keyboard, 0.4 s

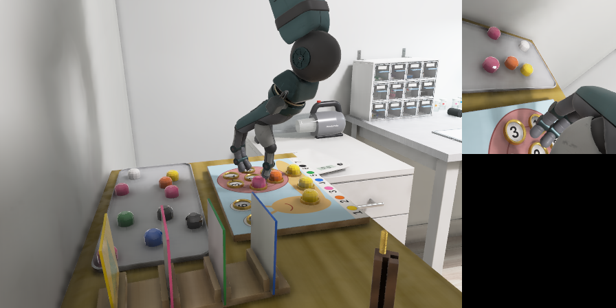R 35 233 640, -1 100 2, -69 -2 72, 40, tips 15 19 124, 21 75 125, 3 75 125. Camera 1085, -1 30 95, 100 4 0

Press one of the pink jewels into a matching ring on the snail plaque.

> a10 f5 w15 z2
